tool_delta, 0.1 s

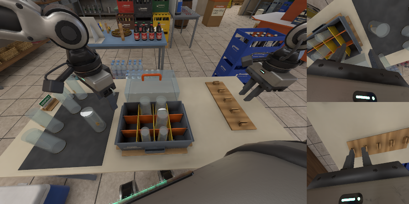R 359 289 274, 0 100 1, -4 -1 100, 22. L -160 266 226, 0 100 0, -79 0 62, 69. Base. Head -19 50. Camera 461, 0 77 64, 100 0 0

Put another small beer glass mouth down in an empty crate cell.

R500500500500500500500 L544526500500501500500
